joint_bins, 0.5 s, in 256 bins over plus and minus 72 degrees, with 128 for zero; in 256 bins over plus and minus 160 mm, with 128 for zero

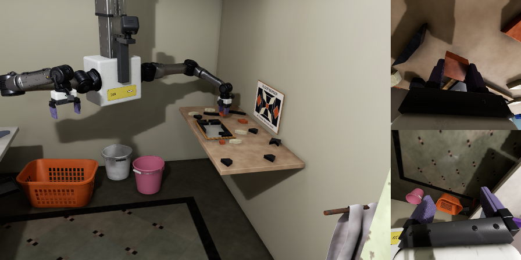R joints 154 84 -134 111 103 -106 27, 378 -492 1131, 0 0 -100, 0 -100 0, 94. L joints 73 91 -90 86 92 -73 77, 372 666 885, 0 0 -100, 99 -14 0, 46. Torso joints 302. Base. Camera 1683 -1077 1636, -62 68 -39, 72 69 6

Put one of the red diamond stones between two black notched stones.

128 128 128 128 128 128 128 255 127 130 131 147 123 126 110 101 128 128 128 128
